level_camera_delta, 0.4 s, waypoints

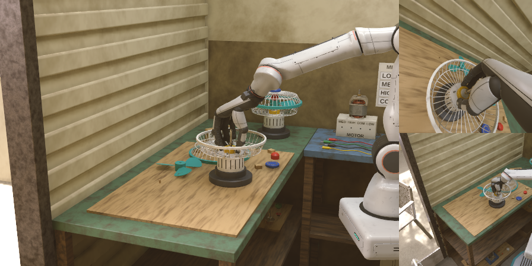R 99 507 1682, -1 100 1, -77 -1 63, 40, tips 22 34 176, 30 93 178, 6 97 178, -18 90 173, -40 93 155. Camera 1490, 0 26 96, 100 0 0

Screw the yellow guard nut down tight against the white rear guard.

R502500504500516500486t508523494i499488496m500489496r500501500l500500500
